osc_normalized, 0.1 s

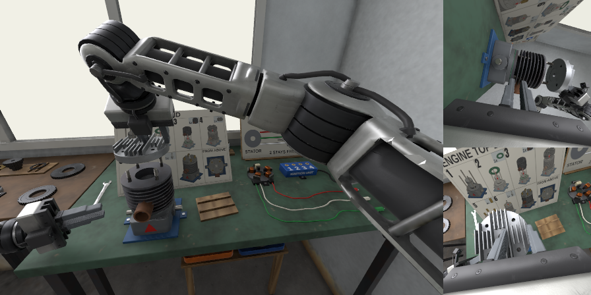R 527 111 261, 58 1 -81, 3 -100 1, 38. L 480 270 88, 35 -94 0, 0 0 100, 13. Base. Head -6 24. Camera 132 -9 410, 91 -9 -41, -10 -100 0

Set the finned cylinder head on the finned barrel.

[0.002, 0.003, -0.033, 0.000, 0.000, 0.000, 1.00, 0.000, 0.000, 0.000, 0.000, 0.000, 0.000, 0.77, 0.000, 0.000, 0.000, 0.000, 0.000]
